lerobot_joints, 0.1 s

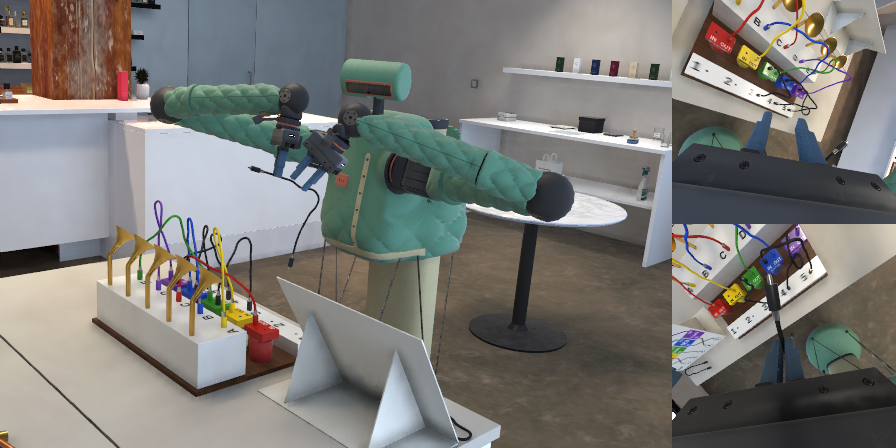R joints 106 23 -77 126 -81 98 -53, 512 73 410, 23 3 -97, -37 -92 -11, 5. L joints 107 75 -80 137 -81 68 -96, 572 244 424, 43 -44 -79, 17 -82 55, 34. Torso joints 612. Base. Camera 1754 1642 780, -66 -71 -25, -74 67 6
{"right_j1.pos": 105.6, "right_j2.pos": 22.9, "right_j3.pos": -77.0, "right_j4.pos": 126.4, "right_j5.pos": -80.7, "right_j6.pos": 98.3, "right_j7.pos": -53.0, "right_grip.pos": 5, "left_j1.pos": 106.5, "left_j2.pos": 74.7, "left_j3.pos": -80.3, "left_j4.pos": 136.8, "left_j5.pos": -81.4, "left_j6.pos": 68.1, "left_j7.pos": -96.1, "left_grip.pos": 31, "t1.pos": 612.5, "forward.pos": 0.0, "left.pos": 0.0, "turn_left.pos": 0.0}

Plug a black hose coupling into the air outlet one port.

{"right_j1.pos": 107.5, "right_j2.pos": 18.2, "right_j3.pos": -76.0, "right_j4.pos": 122.5, "right_j5.pos": -81.6, "right_j6.pos": 99.7, "right_j7.pos": -61.0, "right_grip.pos": 0, "left_j1.pos": 107.6, "left_j2.pos": 76.0, "left_j3.pos": -78.7, "left_j4.pos": 136.5, "left_j5.pos": -81.3, "left_j6.pos": 70.5, "left_j7.pos": -106.3, "left_grip.pos": 31, "t1.pos": 612.3, "forward.pos": 0.0, "left.pos": 0.0, "turn_left.pos": 0.0}
